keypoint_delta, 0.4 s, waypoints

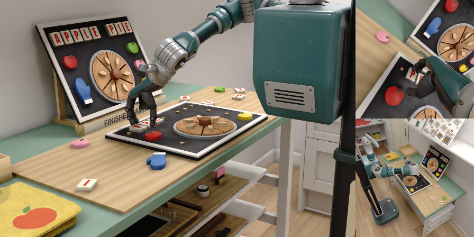R -109 426 1314, 3 100 -3, -80 4 59, 53, tips 15 13 124, 24 81 126, 6 81 126, -10 40 66, -22 39 60. Base. Camera 480, -1 30 95, 100 2 0

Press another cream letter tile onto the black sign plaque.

R490517506484504514491494509t500500500i500500500m500499500r500500500l500500500 B500500500
